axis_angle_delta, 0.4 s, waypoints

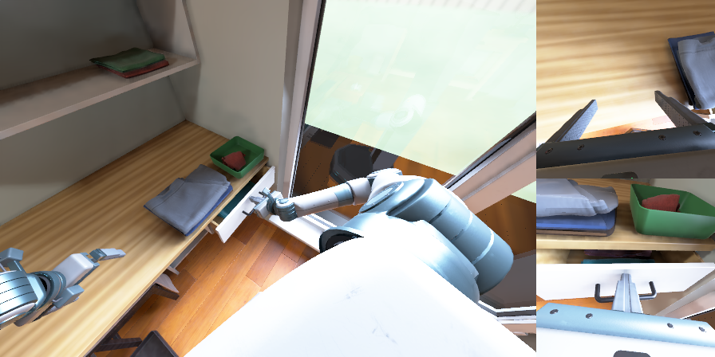R 542 -286 756, 80 10 -59, 12 -99 0, 0. L 505 265 926, 43 -1 -90, 25 -96 13, 128. Base. Head -38 50. Camera 112 -47 1493, 51 -40 -77, -61 -79 0

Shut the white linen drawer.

right position: 2.2 0.6 -0.1; rotation: 0.06 -0.86 -0.51 0.4; gripper: 0.0
left position: 0.1 0.0 0.0
base: 0.0 0.0 0.0
